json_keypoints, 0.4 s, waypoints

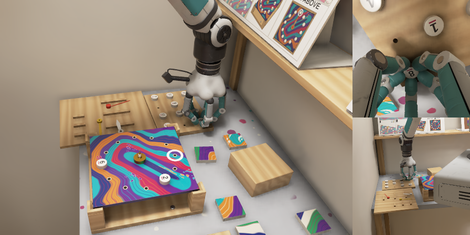R 594 -358 25, 0 0 -100, 76 -65 0, 18, tips 0 -17 144, 15 -5 144, 10 14 144, -10 14 144, -16 -5 144. Base. Camera -54 -497 510, 77 25 -59, 35 -94 5
{"arm": {"points": [594.0, -358.4, 144.8, 579.5, -346.2, 24.8, 608.5, -370.7, 24.8], "thumb": [0.0, -17.1, 144.4], "index": [15.5, -5.3, 144.2], "middle": [10.0, 13.5, 144.3], "ring": [-10.1, 13.7, 144.3], "little": [-15.7, -5.4, 144.1]}, "base": [0.0, 0.0, 0.000]}

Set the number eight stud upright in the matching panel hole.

{"arm": {"points": [594.0, -358.9, 164.2, 580.0, -347.3, 44.2, 607.8, -370.7, 44.2], "thumb": [0.0, -17.1, 144.5], "index": [13.8, -4.2, 143.3], "middle": [9.3, 12.7, 144.1], "ring": [-9.5, 12.8, 144.1], "little": [-14.8, -5.3, 143.2]}, "base": [0.1, 0.0, 0.000]}
